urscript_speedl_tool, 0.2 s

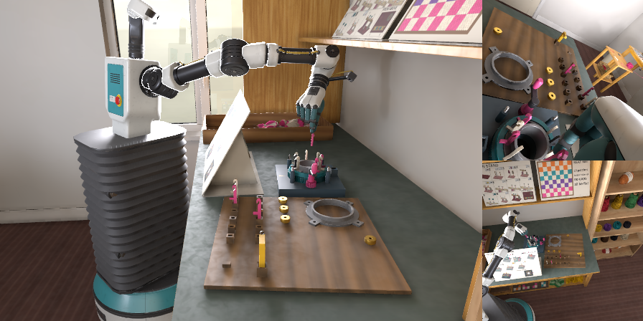R 231 301 1116, -4 100 -6, -50 -7 -86, 0, tips 15 36 124, 16 54 125, 7 45 63, -11 43 56, -22 42 51. Base. Camera 477, -1 34 94, 100 2 0

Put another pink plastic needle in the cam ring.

speedl(in_tool([0.029, 0.014, 0.149, -0.02, 0.00, 0.23]), a=5)
rq_move(255)
set_thumb([0.000, 0.000, 0.000])
set_index([0.000, 0.000, 0.000])
set_middle([0.000, 0.000, 0.000])
set_ring([0.000, 0.000, 0.000])
set_little([0.000, 0.000, 0.000])
set_base([0.000, 0.000, 0.00])
